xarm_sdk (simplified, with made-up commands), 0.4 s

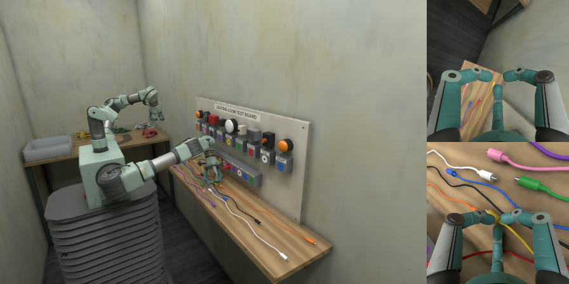R 557 -95 7, -11 -58 -81, 16 79 -59, 14, tips 0 -14 133, 14 6 132, -13 7 133. L 435 483 286, 29 51 -81, 40 71 58, 21, tips 0 19 133, 16 -9 133, -16 -9 133. Base. Camera -2 -1140 640, 44 84 -31, 88 -48 -4
right.set_servo_cartesian([556.9, -94.9, 7.4, -144.0, 0.1, 168.8])
right.set_gripper_position(82)
right.move_thumb(0.0, -14.5, 132.8)
right.move_index(13.8, 6.1, 132.4)
right.move_middle(-13.3, 7.0, 132.6)
left.set_servo_cartesian([435.2, 482.9, 285.8, 144.3, 0.2, 150.2])
left.set_gripper_position(126)
left.move_thumb(0.0, 18.7, 132.7)
left.move_index(16.2, -9.1, 132.7)
left.move_middle(-15.9, -9.0, 132.7)
base.move(0.0, 0.0, 0.0)

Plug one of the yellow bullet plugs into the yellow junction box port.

right.set_servo_cartesian([556.2, -97.9, 3.4, -143.9, 0.2, 168.9])
right.set_gripper_position(37)
right.move_thumb(0.0, -14.6, 132.7)
right.move_index(11.5, 6.5, 132.6)
right.move_middle(-5.6, 3.0, 132.9)
left.set_servo_cartesian([435.4, 482.4, 285.9, 144.3, 0.1, 150.2])
left.set_gripper_position(129)
left.move_thumb(0.0, 18.9, 132.8)
left.move_index(16.5, -9.2, 132.8)
left.move_middle(-16.1, -9.1, 132.8)
base.move(0.1, 0.1, 0.0)
